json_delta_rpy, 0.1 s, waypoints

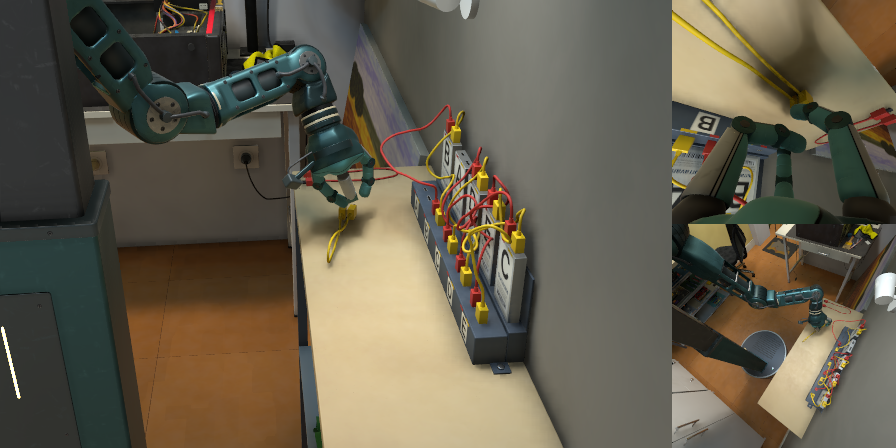R 291 -450 48, 22 -32 -92, 97 11 20, 23, tips 0 16 118, 15 9 152, -22 13 152. Base. Camera -957 -283 688, 87 -10 -48, -11 -99 0

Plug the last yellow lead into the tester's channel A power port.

{"arm": {"position": {"x": -0.5, "y": 1.2, "z": -6.1}, "rotation": {"roll": 1.8, "pitch": -2.7, "yaw": -2.5}, "thumb": {"thumb_x": 1.0, "thumb_y": 0.0, "thumb_z": 0.0}, "index": {"index_x": 0.2, "index_y": 0.4, "index_z": 0.1}, "middle": {"middle_x": 0.2, "middle_y": -0.1, "middle_z": 0.0}}, "base": {"forward": -0.4, "left": 0.0, "turn_left": 0.0}}
